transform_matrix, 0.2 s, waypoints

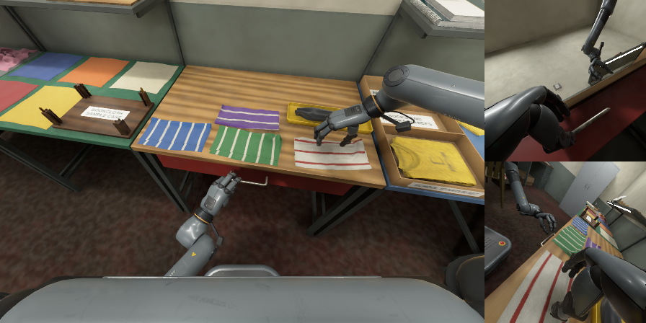R 526 -296 844, 0 1 -100, 17 99 1, 60, tips 17 9 123, 27 85 125, 6 85 125, -13 40 67. L 437 26 716, 76 -53 -37, -30 21 -93, 29, tips 16 -24 124, 26 -70 125, 6 -70 125, -13 -40 66. Base. Head 0 55. Camera 122 0 1305, 57 0 -82, 0 -100 0
right matrix: -0.986 0.166 0.000 0.526 0.166 0.986 0.007 -0.296 0.001 0.007 -1.000 0.844; gripper: 0.060; thumb: 0.017 0.009 0.123; index: 0.027 0.085 0.125; middle: 0.006 0.085 0.125; ring: -0.013 0.040 0.067
left matrix: -0.573 -0.299 0.763 0.437 -0.819 0.214 -0.532 0.026 -0.004 -0.930 -0.368 0.716; gripper: 0.029; thumb: 0.016 -0.024 0.124; index: 0.026 -0.070 0.125; middle: 0.006 -0.070 0.125; ring: -0.013 -0.040 0.066
base: 0.000 0.000 0.000
head: -0.001 0.959

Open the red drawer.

right matrix: -0.986 0.166 -0.001 0.526 0.166 0.986 0.007 -0.296 0.002 0.007 -1.000 0.844
left matrix: -0.573 -0.300 0.763 0.448 -0.820 0.215 -0.531 0.019 -0.004 -0.929 -0.369 0.711; gripper: 0.028; index: 0.026 -0.069 0.125; middle: 0.006 -0.069 0.125
